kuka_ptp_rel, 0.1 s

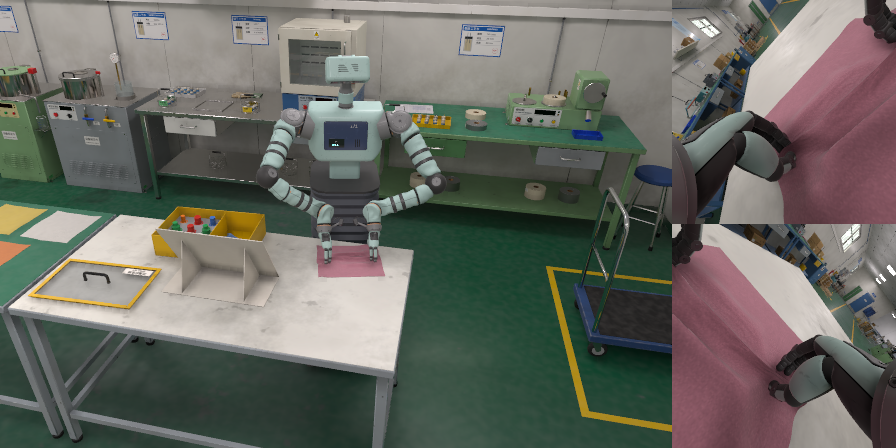R joints 62 30 -112 103 34 -81 143, 360 -76 11, 1 0 -100, 100 6 1, 18, tips 14 29 102, 18 57 104, 3 61 104. L joints 39 38 -87 107 27 -90 127, 348 113 10, 1 0 -100, -100 -7 -1, 7, tips 14 -35 99, 18 -51 102, 4 -58 103. Torso joints 371. Base. Camera 2168 -59 1232, -87 1 -50, 1 100 1

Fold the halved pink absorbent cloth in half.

R: PTP_REL {A1 0.10, A2 0.06, A3 0.05, A4 0.04, A5 0.11, A6 0.06, A7 -0.10}
R: GRIP(19.6)
R: SET_thumb({thumb_x 0.1, thumb_y -1.1, thumb_z 0.1})
L: PTP_REL {A1 0.07, A2 0.03, A3 0.08, A4 0.04, A5 0.14, A6 -0.01, A7 -0.08}
L: GRIP(42.9)
L: SET_thumb({thumb_x -0.3, thumb_y 0.9, thumb_z 0.2})
L: SET_index({index_x 0.0, index_y -1.6, index_z 0.4})
L: SET_middle({middle_x 0.0, middle_y -3.2, middle_z 0.4})
